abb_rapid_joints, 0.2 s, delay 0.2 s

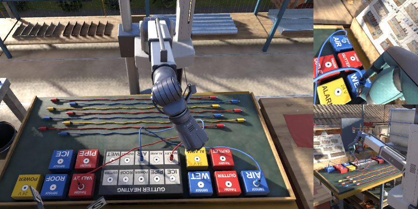R joints 1 107 217 26 -83 -30, 771 88 197, -14 11 -98, 82 57 -5, 0, tips 16 38 121, 17 61 122, 7 32 70, -8 29 63, -17 31 56. Torso joints 575. Base. Camera 1139 -64 849, -64 4 -77, 6 100 0
MoveAbsJ [1.0,106.8,216.5,26.3,-83.0,-30.0], vmax, fine, tool0;
g_MoveTo 0.0;
Set_thumb [16.3,38.1,121.1];
Set_index [16.5,61.4,122.2];
Set_middle [6.9,32.0,69.5];
Set_ring [-7.7,28.5,63.3];
Set_little [-17.2,30.6,55.7];
Set_torso [575.3];
Set_base [0.0,0.0,0.0];

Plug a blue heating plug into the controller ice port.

MoveAbsJ [9.6,102.8,245.2,36.1,-80.7,-15.7], vmax, fine, tool0;
Set_thumb [17.8,54.0,114.1];
Set_index [19.0,44.1,116.9];
Set_middle [6.8,31.9,70.2];
Set_ring [-8.1,28.8,62.0];
Set_little [-16.7,30.6,56.6];
Set_base [-0.1,-0.1,0.0];
